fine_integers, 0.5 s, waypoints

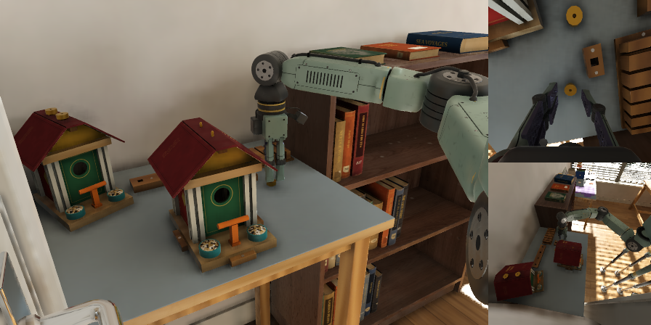R 809 -58 44, 0 1 -100, 97 -26 -1, 42. Base. Camera 111 356 432, 82 -40 -41, -45 -89 -4
80853,-5802,4381,-24863,-19080,-11,4200,0,0,0

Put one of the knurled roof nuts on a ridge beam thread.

80995,-5795,2296,-24906,-19082,-40,4200,13,-3,0
